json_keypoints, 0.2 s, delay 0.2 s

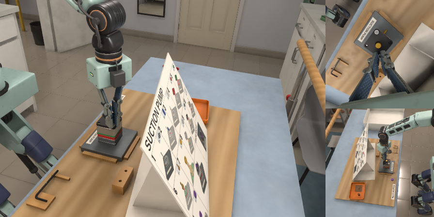R 500 -27 127, 0 1 -100, 60 80 1, 8. Base. Camera 778 -587 569, -20 82 -54, 96 27 6
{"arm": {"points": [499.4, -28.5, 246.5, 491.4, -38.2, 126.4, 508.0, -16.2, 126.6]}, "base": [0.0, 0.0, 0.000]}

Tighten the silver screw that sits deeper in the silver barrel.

{"arm": {"points": [500.0, -30.3, 246.5, 490.6, -29.7, 126.5, 510.6, -28.7, 126.6]}}
